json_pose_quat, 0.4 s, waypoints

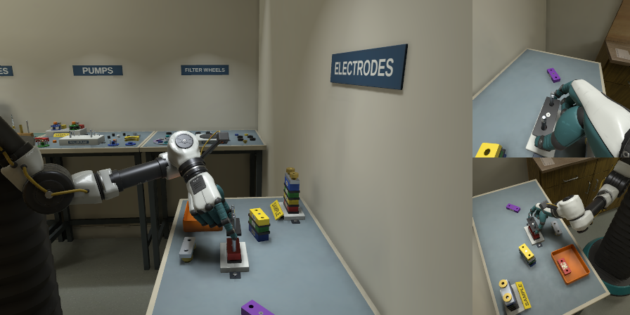R 526 -392 88, 47 -24 -85, -46 -89 0, 51, tips 15 2 124, 16 91 125, 6 45 63, -10 43 56, -22 42 51. Base. Camera 196 -998 432, 48 84 -26, 87 -49 0
{"arm": {"position": [0.526, -0.392, 0.088], "rotation": [0.065, 0.934, -0.227, 0.270], "gripper": 0.051, "thumb": [0.015, 0.002, 0.124], "index": [0.016, 0.091, 0.125], "middle": [0.006, 0.045, 0.063], "ring": [-0.010, 0.043, 0.056], "little": [-0.022, 0.042, 0.051]}, "base": [0.000, 0.000, 0.000]}

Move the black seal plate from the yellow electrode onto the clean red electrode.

{"arm": {"position": [0.526, -0.392, 0.045], "rotation": [0.064, 0.933, -0.227, 0.271], "gripper": 0.036, "thumb": [0.015, 0.017, 0.125], "index": [0.016, 0.076, 0.126], "ring": [-0.011, 0.043, 0.055]}}
